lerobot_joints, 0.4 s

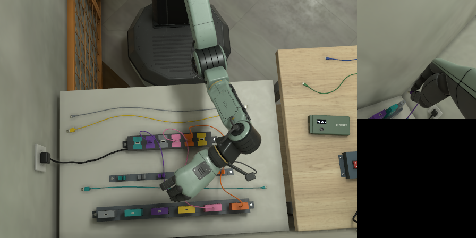R joints -11 59 71 -63 -87 40, 856 -59 1137, 26 -52 -81, 50 -65 57, 0, tips 18 44 148, 24 62 150, 8 54 75, -14 49 112. Torso joints 523. Base. Camera 866 -53 2269, -20 1 -98, 5 100 0
{"j1.pos": -11.4, "j2.pos": 59.1, "j3.pos": 71.5, "j4.pos": -63.3, "j5.pos": -86.8, "j6.pos": 39.9, "grip.pos": 0, "thumb_x.pos": 18.1, "thumb_y.pos": 44.2, "thumb_z.pos": 148.1, "index_x.pos": 24.3, "index_y.pos": 62.0, "index_z.pos": 150.4, "middle_x.pos": 8.3, "middle_y.pos": 54.1, "middle_z.pos": 75.4, "ring_x.pos": -13.9, "ring_y.pos": 48.8, "ring_z.pos": 112.1, "t1.pos": 522.8, "forward.pos": 0.0, "left.pos": 0.0, "turn_left.pos": 0.0}

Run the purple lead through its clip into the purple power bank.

{"j1.pos": -8.9, "j2.pos": 56.3, "j3.pos": 65.0, "j4.pos": -64.2, "j5.pos": -71.7, "j6.pos": 21.5, "grip.pos": 0, "thumb_x.pos": 20.7, "thumb_y.pos": 54.7, "thumb_z.pos": 144.9, "index_x.pos": 25.1, "index_y.pos": 48.3, "index_z.pos": 144.6, "middle_x.pos": 8.3, "middle_y.pos": 53.4, "middle_z.pos": 76.1, "ring_x.pos": -13.9, "ring_y.pos": 49.2, "ring_z.pos": 111.5, "t1.pos": 522.8, "forward.pos": 0.0, "left.pos": 0.0, "turn_left.pos": 0.0}
